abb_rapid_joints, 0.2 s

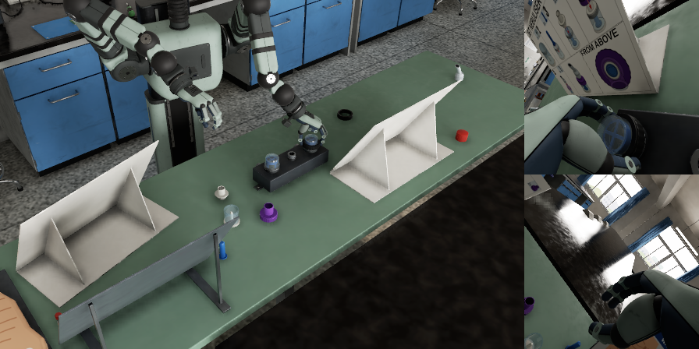R joints 161 25 30 112 18 0 -25, 554 -114 308, 31 12 -94, 88 35 33, 29, tips 12 18 104, 20 60 105, 5 60 105, -8 34 56. L joints 139 -9 7 116 34 -10 68, 480 269 76, 1 -1 -100, -41 -91 0, 51, tips 13 -7 104, 20 -71 105, 6 -70 105, -9 -37 47. Torso joints 670. Base. Camera 1681 -562 1097, -69 37 -62, 47 88 0
T_ROB_R: MoveAbsJ [160.5,24.7,29.6,112.1,17.7,-0.4,-25.4], vmax, fine, tool0;
T_ROB_R: g_MoveTo 29.2;
T_ROB_R: Set_thumb [12.4,18.2,104.3];
T_ROB_R: Set_index [20.1,59.8,105.4];
T_ROB_R: Set_middle [5.2,60.1,105.5];
T_ROB_R: Set_ring [-8.4,33.6,55.6];
T_ROB_L: MoveAbsJ [138.6,-8.8,7.0,115.8,34.3,-9.7,67.6], vmax, fine, tool0;
T_ROB_L: g_MoveTo 51.2;
T_ROB_L: Set_thumb [12.7,-6.6,104.1];
T_ROB_L: Set_index [19.9,-70.7,105.1];
T_ROB_L: Set_middle [5.7,-70.0,105.2];
T_ROB_L: Set_ring [-8.5,-36.5,47.0];
Set_torso [669.6];
Set_base [0.0,0.0,0.0];

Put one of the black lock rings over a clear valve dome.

T_ROB_R: MoveAbsJ [160.4,24.5,29.6,111.9,17.7,-0.5,-25.4], vmax, fine, tool0;
T_ROB_R: g_MoveTo 29.0;
T_ROB_R: Set_thumb [12.2,18.0,104.6];
T_ROB_R: Set_middle [5.2,59.7,105.5];
T_ROB_R: Set_ring [-8.4,33.6,56.3];
T_ROB_L: MoveAbsJ [137.7,-8.8,6.8,115.6,34.3,-9.1,67.9], vmax, fine, tool0;
T_ROB_L: g_MoveTo 35.8;
T_ROB_L: Set_thumb [13.8,-21.8,103.1];
T_ROB_L: Set_index [19.1,-63.0,105.3];
T_ROB_L: Set_middle [5.9,-63.2,104.2];
T_ROB_L: Set_ring [-8.5,-36.6,47.0];
